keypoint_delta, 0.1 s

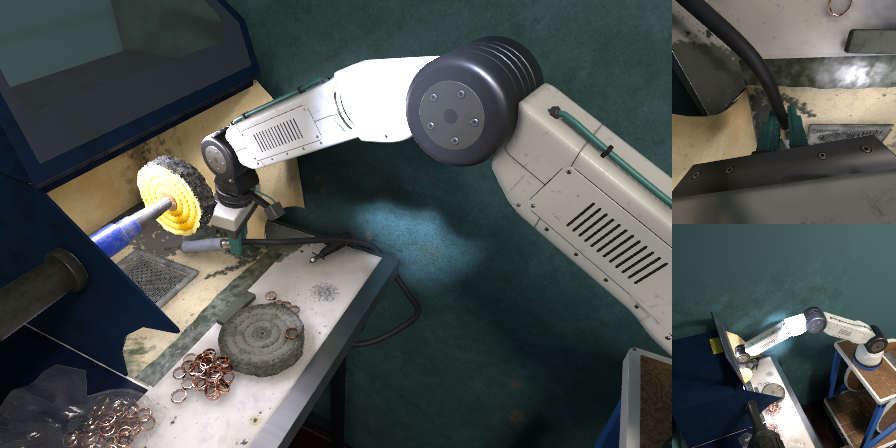R -188 584 757, -10 99 13, -29 10 -95, 12. Camera 629, 0 58 82, 100 0 0

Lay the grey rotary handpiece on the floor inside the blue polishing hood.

R497503499495500488502498511
